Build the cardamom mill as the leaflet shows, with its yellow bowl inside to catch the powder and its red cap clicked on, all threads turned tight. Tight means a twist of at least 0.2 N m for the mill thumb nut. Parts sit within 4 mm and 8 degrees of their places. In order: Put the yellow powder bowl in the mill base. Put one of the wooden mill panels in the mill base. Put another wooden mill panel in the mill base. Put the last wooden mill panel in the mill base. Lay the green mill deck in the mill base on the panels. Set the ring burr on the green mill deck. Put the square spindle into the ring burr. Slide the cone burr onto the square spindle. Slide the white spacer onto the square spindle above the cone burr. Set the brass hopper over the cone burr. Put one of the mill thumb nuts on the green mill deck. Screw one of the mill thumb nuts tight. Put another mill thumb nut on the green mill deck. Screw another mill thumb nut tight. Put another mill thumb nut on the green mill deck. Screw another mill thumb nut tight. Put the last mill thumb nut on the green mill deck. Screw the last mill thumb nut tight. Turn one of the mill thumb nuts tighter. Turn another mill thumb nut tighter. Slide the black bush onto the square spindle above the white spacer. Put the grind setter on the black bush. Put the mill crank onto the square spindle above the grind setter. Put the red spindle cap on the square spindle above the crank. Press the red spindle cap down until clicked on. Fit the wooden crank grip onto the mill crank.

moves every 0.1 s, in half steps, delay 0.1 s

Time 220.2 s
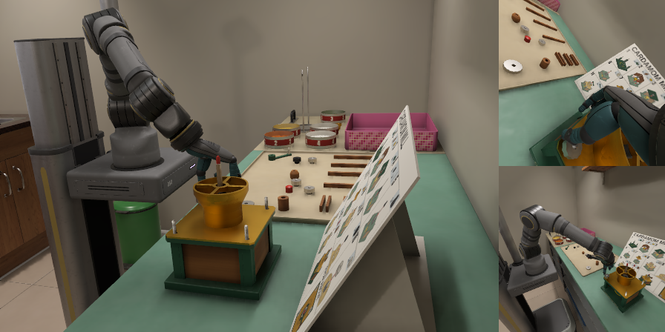C517 R483570447500600501600500506027t519511605i513564605m505536562e421493504

R495502462t491504499
R479502468t490500500
R470502477t491495500
R467502492t494492501
R467502505t497490501
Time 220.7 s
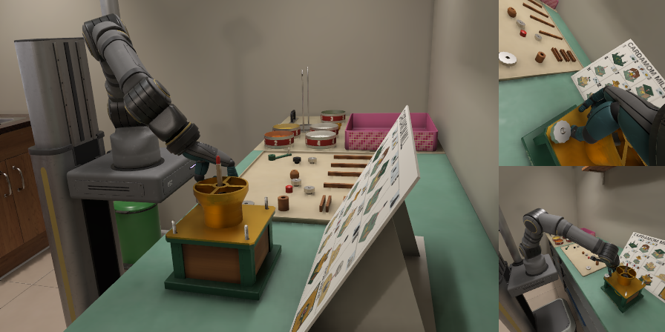C517 R481570440500600500600500506016t509522603i513564605m505536562e422496500

R475502517t501491501
R484500521t503494501
R494500519t504496501
Rt504500500
Rt504502500
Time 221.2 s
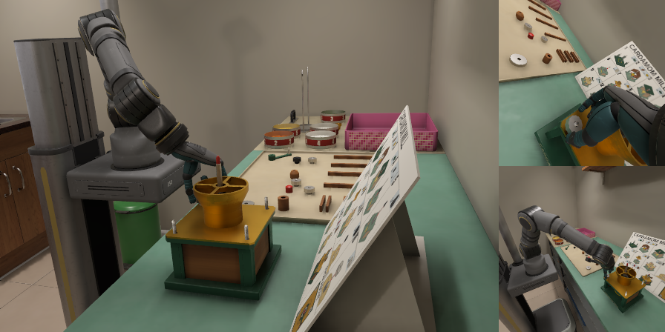C517 R477571444500600500600500507027t509510605i513564605m505536562e419493503

Rt503504500
hold
Rt501504500
R503498510
R507496519t501504500
R516496523
R525498519
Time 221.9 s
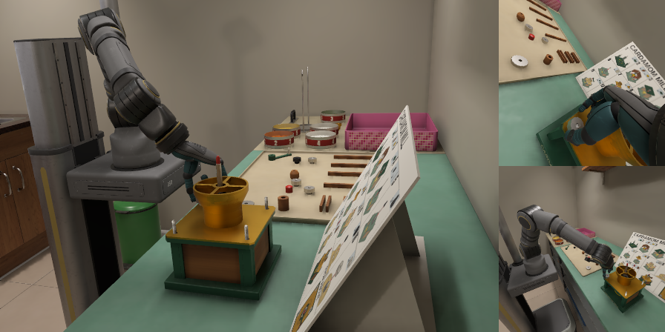C517 R477570445500600500600500507025t512512605i513564605m505536562e419492504

R532500511t501505499
R533500499
R530500485t499506499
R522500473
R510500466t496504500
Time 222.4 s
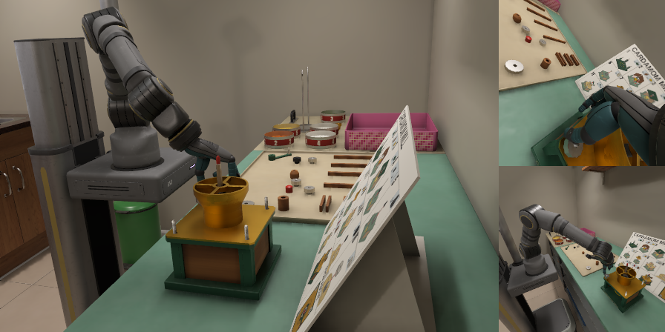C517 R482570447500600501600500506024t516514604i513564605m505536562e421493504

R495500464t494501500
R480500470t494498500
R471502479t494495500
R467502492t496492501
R467502505t498489501
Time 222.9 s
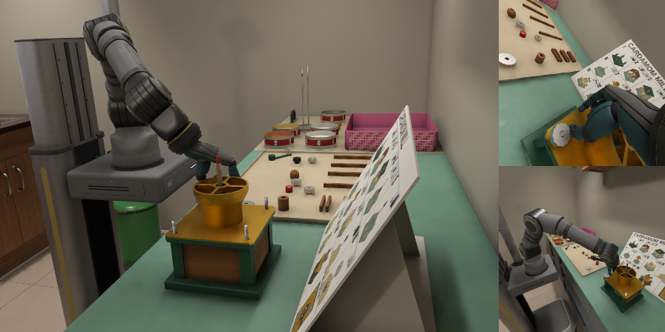C517 R482570441500600500600500507014t511523603i513564605m505536562e422496500

R475502517t501488501
R483500524t503490501
R495500530t505493501
R503498528t505497501
R513500522t504500501
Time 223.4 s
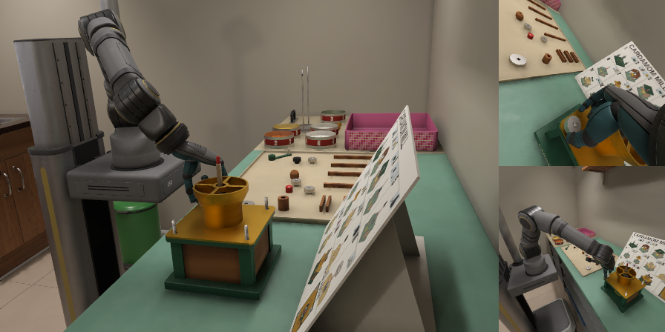C517 R477570443500600500600500507027t509511604i513564605m505536562e419493503

R522500518t502504500
R529500508t500505500
R532500497t500505499
R528500484t499505499
R523500475t497506499
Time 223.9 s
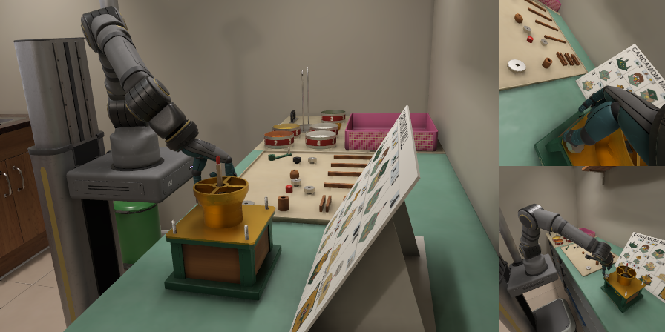C517 R481570447500600500600500507028t515510605i513564605m505536562e420492505

R508500467t494506499
R495500462t492503500
R479502468t491500500
R471502479t492495501
R467502492t495492501
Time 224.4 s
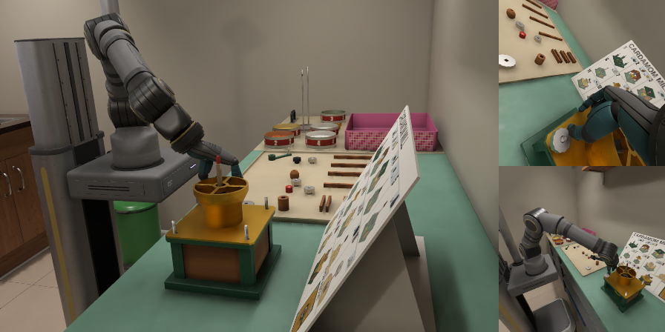C517 R483570442500600501600500506016t513522603i513564605m505536562e422496501

R469502504t498490501
R475502517t501490501
R482500522t503492501
R491500518t505494501
Rt505498501
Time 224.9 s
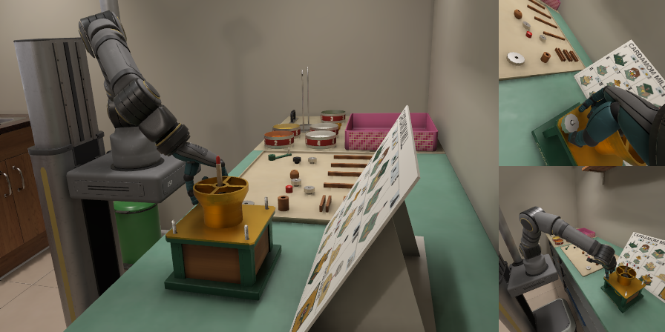C517 R477571443500600500600500507026t507512604i513564605m505536562e419494502

Rt505500500
R500500500t502503500
Rt501504499
R501500502
R503500510t500503500
R507500519t500503500
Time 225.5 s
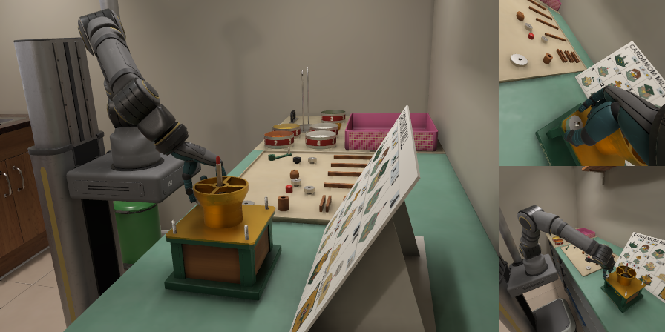C517 R477571444500600500600500507026t513512604i513564605m505536562e419493503

R516500523
R525498519t500503500
R531498509t500504500
R535500498t500505500
R530500485t499506500
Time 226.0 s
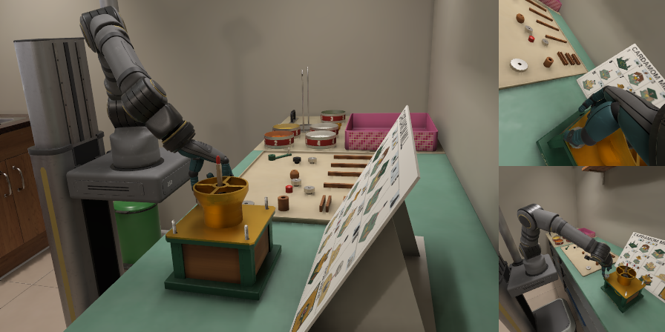C517 R480571448500600500600500506027t514511605i513564605m505536562e420492505

R523500475t497506499
R508500467t495505499
R495502464t493502499
R482502469t493498500
R473502478t493495501
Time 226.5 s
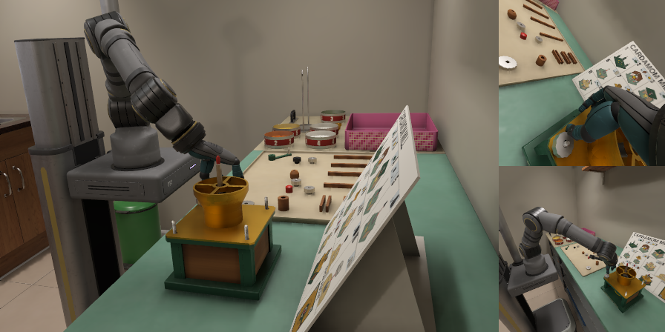C517 R484570444500600501600500506017t516520604i513564605m505536562e422495501

R466502490t494491501
R465502502t496487501
R471502514t499485501
R478502522t502485502
R473502518501500493500t506482502
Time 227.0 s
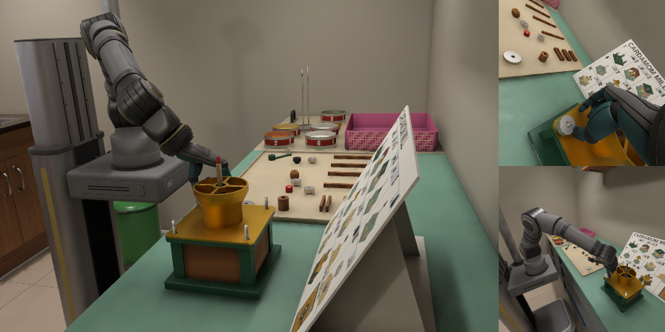C517 R479571441500600500600500507014t505524602i513564605m505536562e420495501

R471500510502500486500t510486502
R479498499t506498500
R490500498501500493500t503505500
Rt501507500
hold
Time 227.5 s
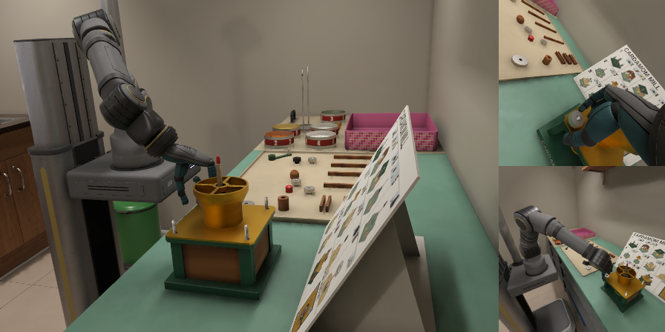C517 R474571443507600501600493507029t513508605i513564605m505536562e416493503

hold
Rt499502500i499498500
Rt500504500i500496500
Rt500516497i501485497m500500498
Rt500502500i500498500m500501500
Rt500511498i501489498m500500498
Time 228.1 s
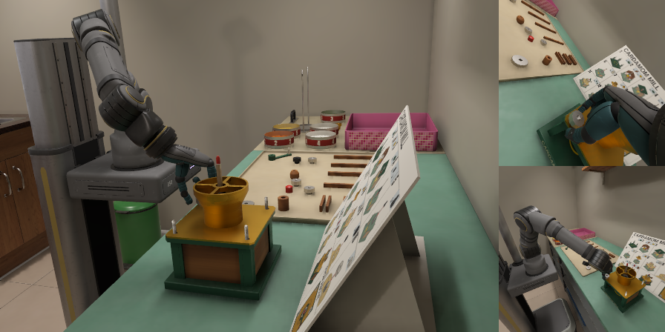C517 R474571443507600501599493507017t513518604i513560605m505536562e415493503

Rt502520493i503477492m500500498
Rt504535484i506465482m500500497
R500498500t504534482i507464480m500500497
R500498500t504535481i508462478m500500497
hold
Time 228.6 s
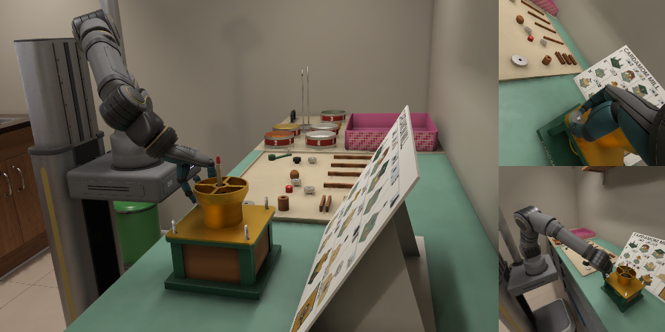C517 R474571443507600501600493507009t514525603i513557604m505537559e415493503

Rm500500497
hold
hold
Rm500500498
hold
R501496502
hold
Rt503534482m500501499
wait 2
R500498500500508500500
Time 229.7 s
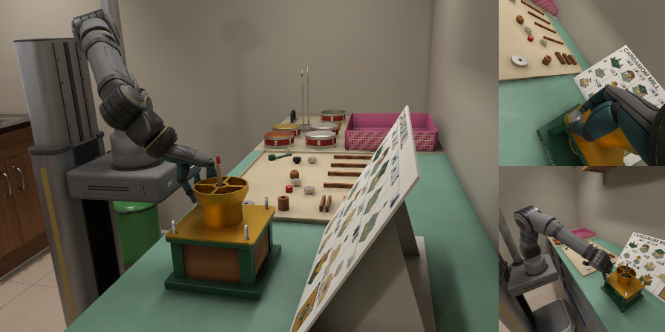C517 R474571443507600501600493506009t514525603i512557604m505538553e416493503

R500498500500518500500
R499496503500530500500
R501496502500536500500
R501496502500542500500
R500498500500544500500
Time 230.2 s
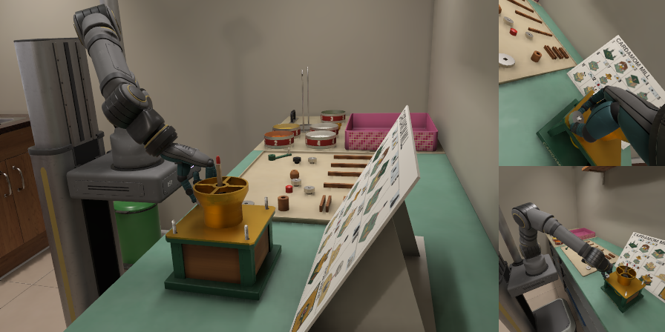C517 R474571444507600500599493488009t511525603i513556605m505538553e415490506

R500498500500544500500
R500496500500544500500
R499496498501544502500
R499496498499542503500t510534481
R499496498498534501500
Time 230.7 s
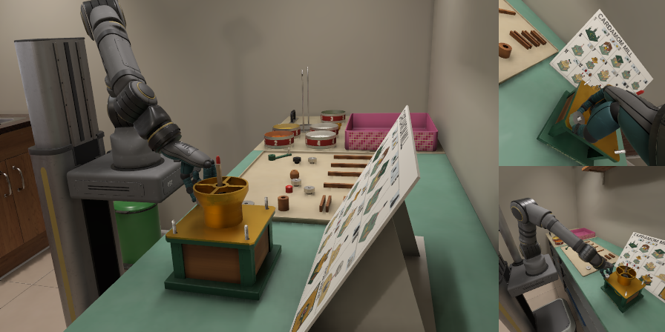C517 R474571444507600498589493454008t507526603i514556605m505538553e417485514

R499496498498524501500
R499496498500518500500
R499496498500514500500t512535481
R499498498500514500500
R497498499500514500500
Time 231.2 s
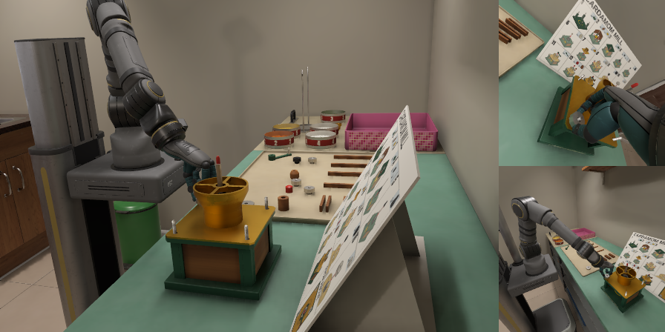C517 R474571444506600496579493440008t507526603i514555605m505538553e419483517

R497498499500516500500
R499498498500516500500t513535480
R499498498499516503500
R497498499499514503500
R497498499500514500500
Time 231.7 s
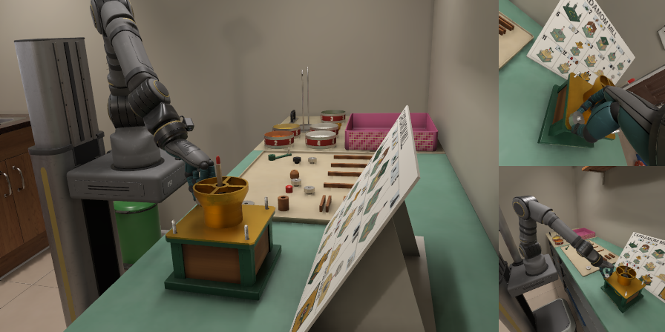C517 R474571444505600496572493431008t509525603i514555605m505538553e421483519

R497498499500516500500
R497498499500526500500t513536480i507463479
R500498500501536502500
R500498500501542502500
R500498500500542500500
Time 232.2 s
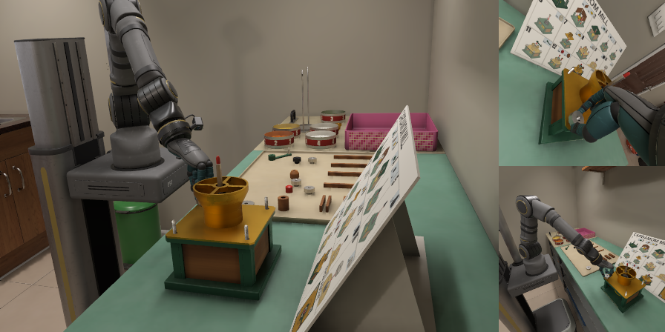C517 R474571444504600495557494418009t511525603i513556605m505538553e425482523

R500498500498534501500
R500500500500492500500
hold
hold
R500498500500494500500
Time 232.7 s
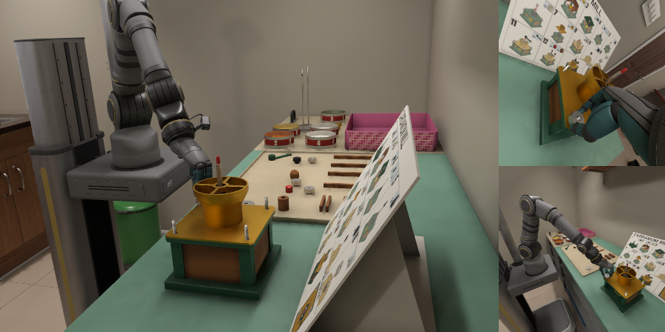C517 R474571444504600495551494414009t512525603i513556605m505538553e429481525

hold
R500500500500504500500t510536480i508464480
R501500502500510500500
R501500502498518501500
R501500502498526501500
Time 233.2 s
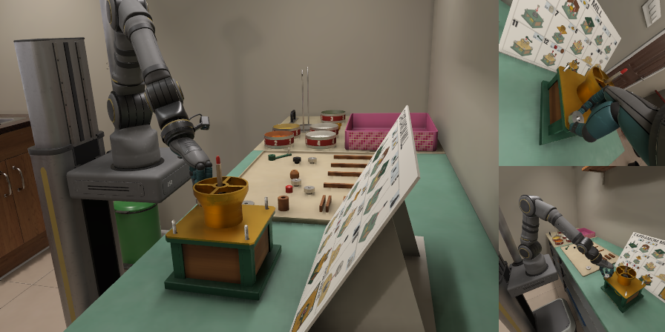C517 R474571444503600495549494413009t512525603i513556605m505538553e429481525

R500500500498528501500
R500500500500492500500
hold
hold
hold
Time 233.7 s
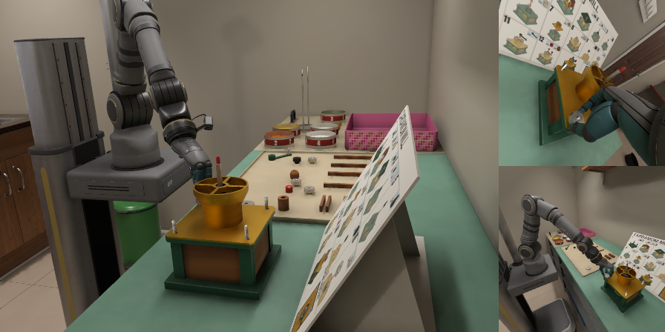C517 R474571444503600494547494412009t513525603i513555605m505538553e431481527

hold
R501500502500510500500
R501500502500518500500
R501500502500526500500
R500500500500528500500
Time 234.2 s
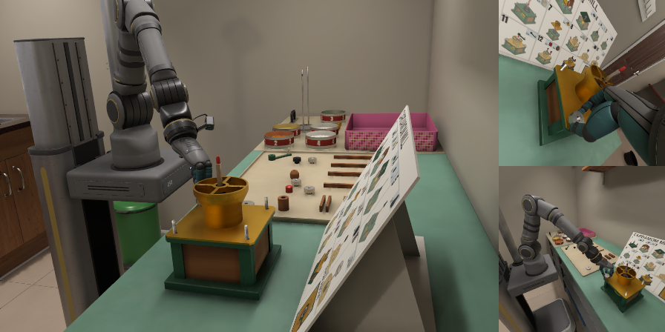C517 R474571444503600494544493410009t512525603i513556605m505538553e432481527

R500500500500524500500
R500500500500492500500
Rt513536479i508464479
hold
hold
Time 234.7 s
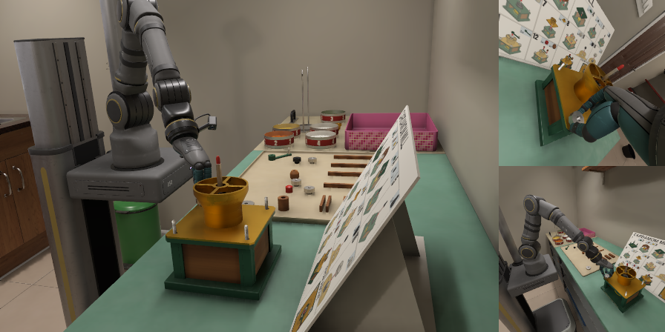C517 R474571444503600494540493408009t512525603i513555605m505538553e434482528

hold
Rt507522492i504478492
Rt500502500i500498500
Rt500499500i499501500
Rt500499500i498501500
Rt501498499i499501499
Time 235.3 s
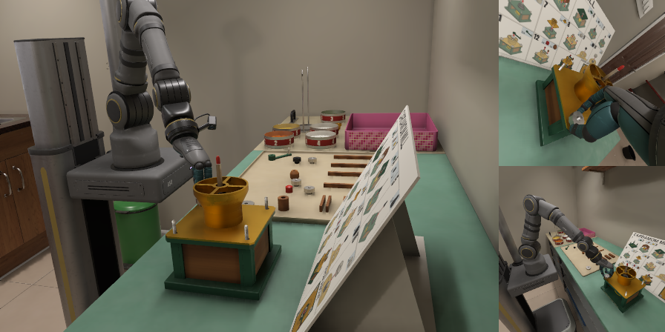C517 R475571444503600494540493408012t511523604i513558605m505538553e434482528

Rt501498500i500501500
Rt501492500i499506500m500499503
Rt501493501i500507500m500499506
Rt501495501i500505500m500499507
Ri500500501
Ri500498500m500500504
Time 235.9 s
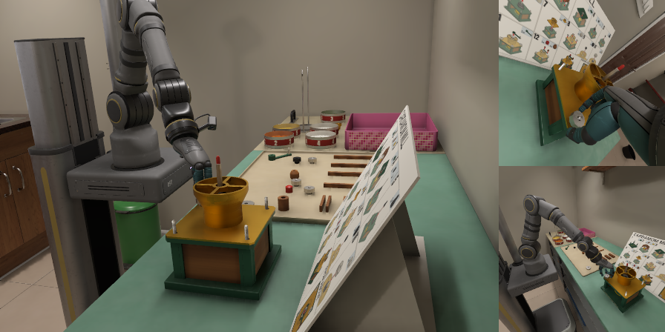C517 R474571444503600494539494408021t513516604i513564605m506536557e434482528

hold
Rm500500502
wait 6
R502488499
R502474499t500499500i500502500
R507454505
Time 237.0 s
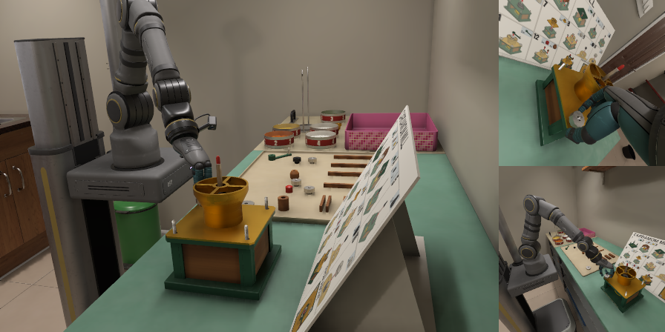C517 R474571444503600494539494408021t513515605i513563605m505536562e434482529

R511442513500498500500
R525434528500496500500t500499500
R536434540501496502500
R552446559503494501500
R563462572503492501500
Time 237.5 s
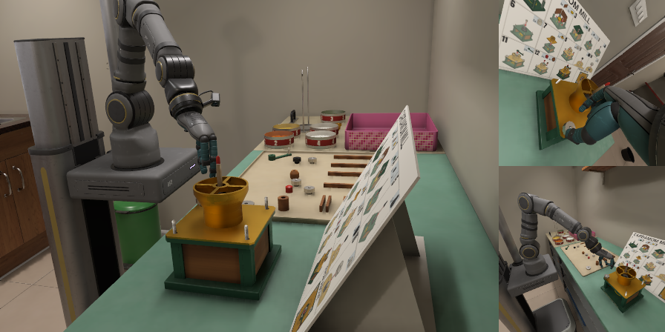C517 R478558448503600494541494409023t513515604i513565605m505536562e430479535

R572484585503492501500
R577502591501492502500
R581518594503492501500
R583526595503492501500
R581534594503492501500
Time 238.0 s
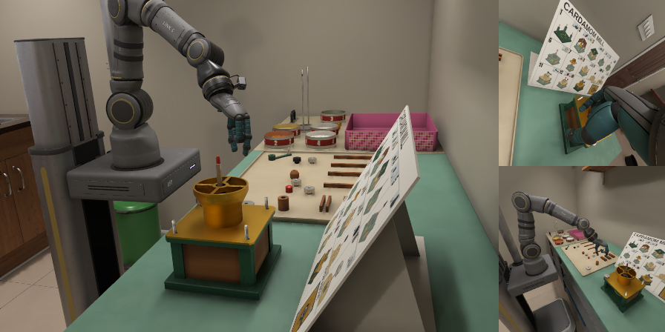C517 R494554467502600496547495412023t513514604i513565605m505536562e426478540

R581540594503490501500
R577544591503490501500
R577548591503492501500
R576552589503492501500
R574556586503492501500
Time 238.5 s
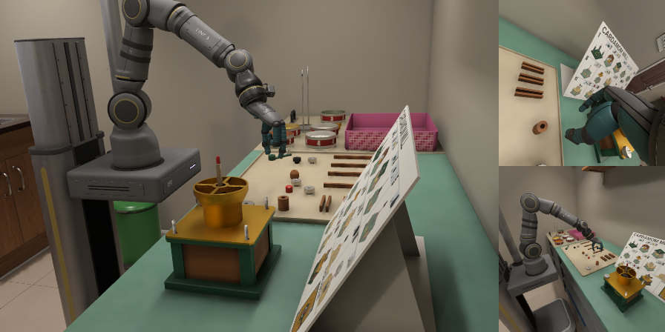C517 R513563489501600497553497415023t513514604i513565605m505536562e436479544

R570562581503490501500
R567568576503492501500
R557566565503492501500
R547560553503494501500
R532548538502494499500
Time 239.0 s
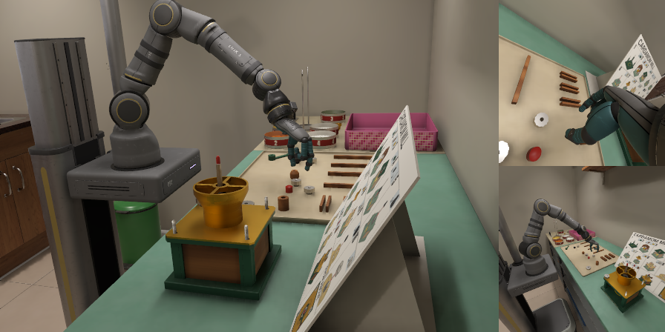C517 R529578508500600499558499419023t513514604i513565605m505536562e451486550

R522536527
R511520513
R504508503
hold
hold
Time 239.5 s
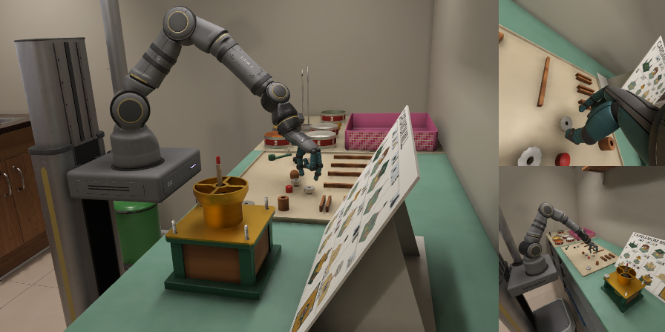C517 R533585514500600500560500420023t513514604i513565605m505536562e457491553

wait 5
R499508498
R499520498
R499532498501498502500
R502538499
R502536499
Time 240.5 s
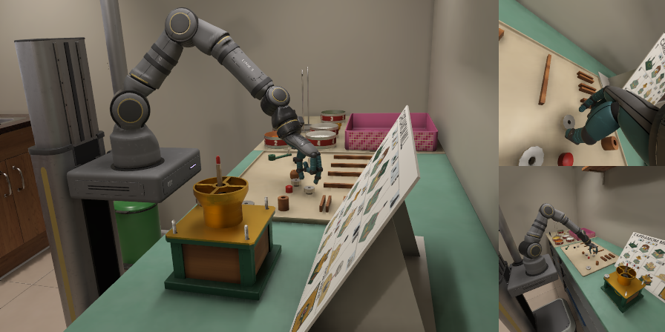C517 R533589514500600500560500420023t513514604i513565605m505536562e458492554

R500528500
R499516498
hold
hold
Rt500503500i500498500
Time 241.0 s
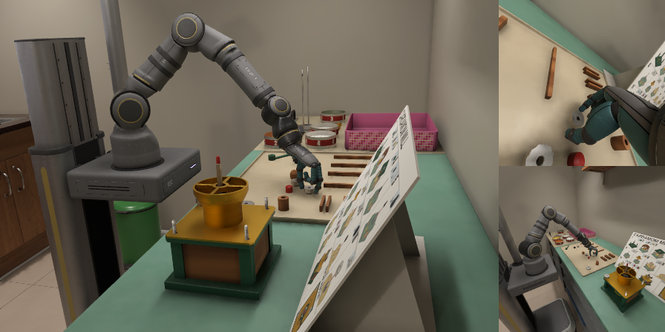C517 R533595514500600500561501421023t513514604i513565605m505536562e461495555

Rt500505500i500496500
Rt500505500i500496500
Rt500505500i500496500
Rt500504500i500496500
Rt500504500i500496500
Rt500504500i500496500
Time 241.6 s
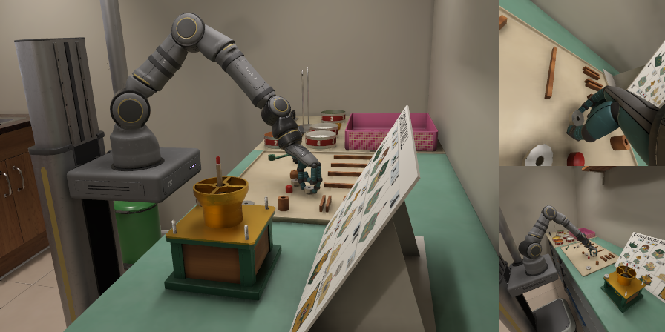C517 R533594513500600500561501421016t513520605i513560605m505536562e461495555

Rt500504500i500496500
Rt500502500i500498500
Rt500506498i501494498m500500499
Rt500510497i501490497m500500497
hold
Rt501511497i501490498m500500497
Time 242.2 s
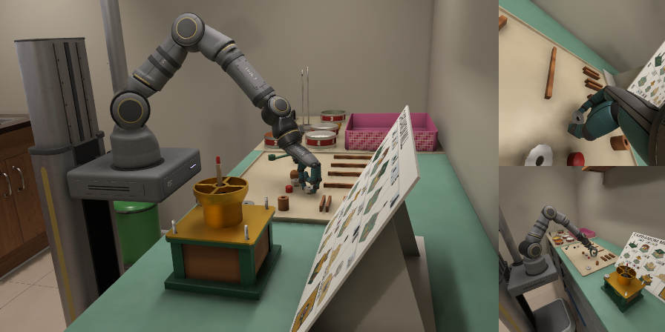C517 R533594513500600500561501421011t513523605i513557605m506536562e461495555

Rm500500497
hold
Rm500500497
hold
hold
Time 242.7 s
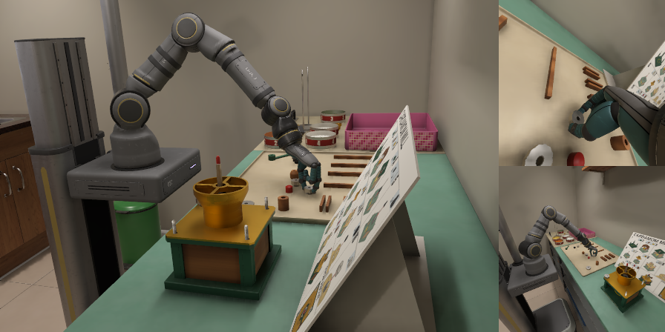C517 R533594513500600500561501421010t513524604i513557605m506536557e461495555

R499488498500498500500t501509498m500500498
R497474495500496500500
R495456485500492500500
R489444474500486500500m500501499
R483430462500480500500
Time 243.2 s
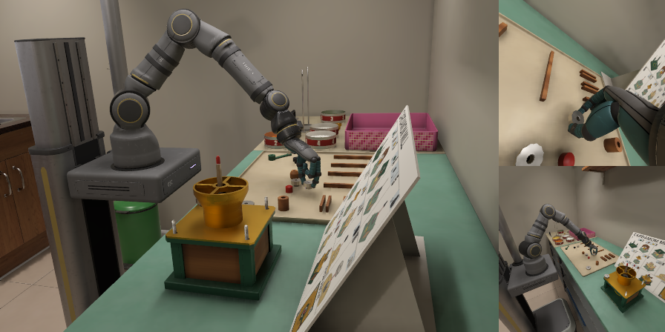C517 R533589512500600500564500423010t513523604i513556605m506536554e459493553

R478418451500474500500
R471414438500470500500
R467414429500466500500
R464418424500464500500
R465422421500464500500
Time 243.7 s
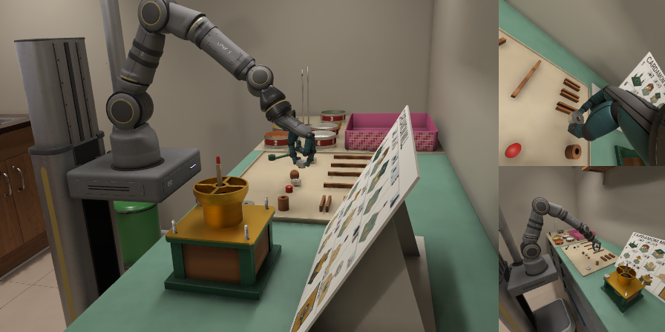C517 R527571499500600500579500439011t513523604i513556605m506537553e445483540

R463428418500464500500
R462436416500464500500
R465446421500468500500
R470458432500472500500
R478472448500478500500
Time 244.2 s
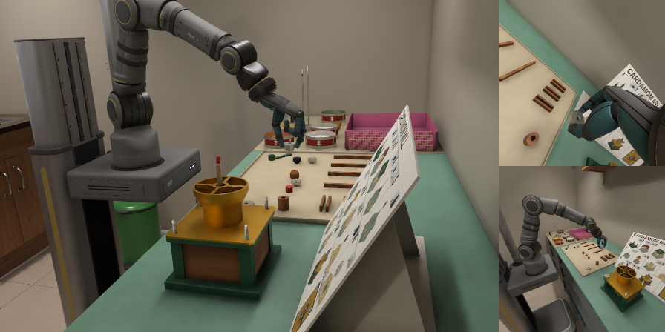C517 R519556482500600500593500462011t513523604i513556605m506537553e433481530

R483482462500484500500
R489492479t500510497i502490497m500501499
hold
hold
R501500497
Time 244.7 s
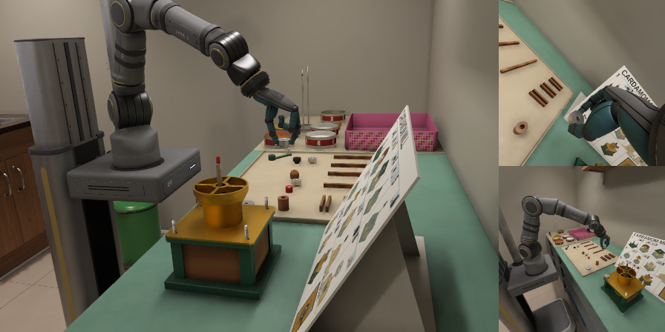C517 R516553475500600500596500471011t513523604i513556605m506538553e431482526

hold
hold
B500499500
B500492500
B500478500
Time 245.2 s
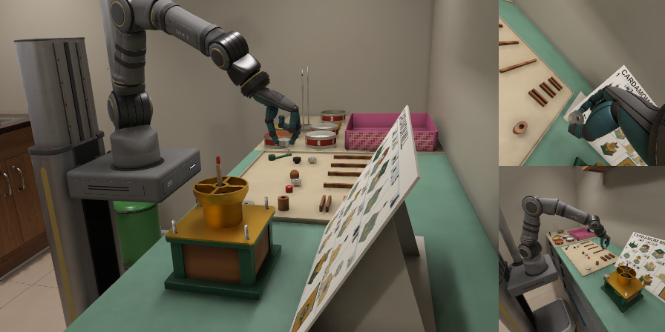C517 R516553475500600500596500471011t513523604i513556605m506538552e431482526

B499463500
B499451500
B499443500
B499441500
B499444500
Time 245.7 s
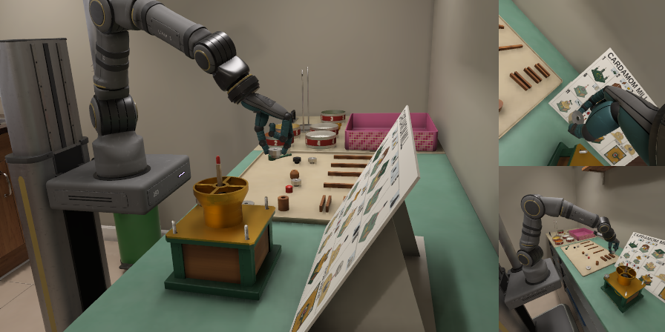C517 R510553456500600500596500471011t513523604i513556605m506538552e426482507

B499451500
B499462501
B499477501
hold
hold
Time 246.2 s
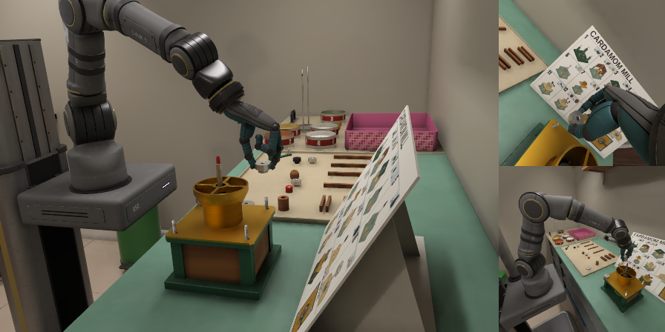C517 R503553433500600500596500471011t513523604i513556605m506538552e419482485

hold
hold
hold
hold
hold
R500510500
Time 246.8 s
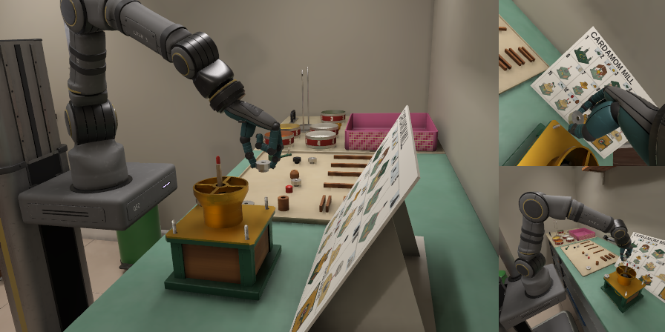C517 R503553434500600500596500471011t513523604i513556605m506538552e419482485

R502522499
R502530499
R502530499
R500530500
R500528500500498500500
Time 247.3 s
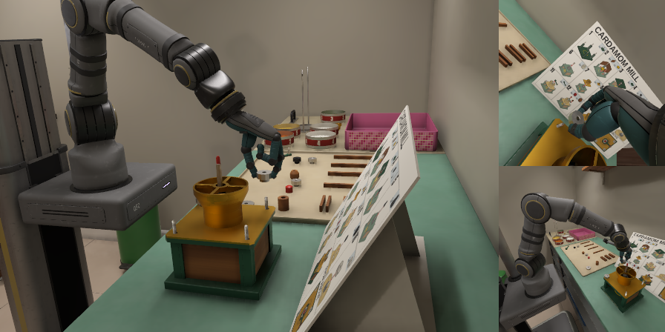C517 R504558434500600500596500471011t513523604i513556605m506538552e420482484

R502518499
hold
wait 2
R500500500
R500504500
R500508500
